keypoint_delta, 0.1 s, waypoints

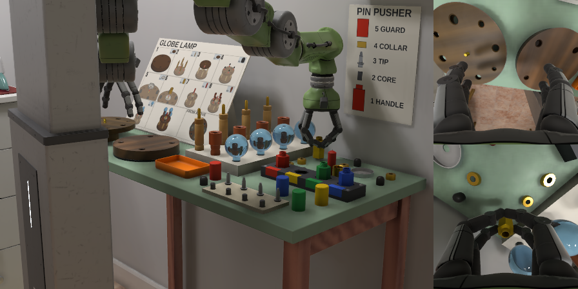R 267 400 1544, 0 100 0, -100 0 7, 0, tips 18 -7 140, 18 3 139, -18 18 145, -18 -19 146. L -283 339 1711, 0 100 0, 77 0 -64, 126, tips 18 74 147, 18 -74 147, -18 -74 147, -18 74 147. Base. Camera 448, 0 25 97, 100 0 0

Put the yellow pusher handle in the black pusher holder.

R490480470521500494479500506t500487504i500517506m500496499r500504499 L500500499 B500500500
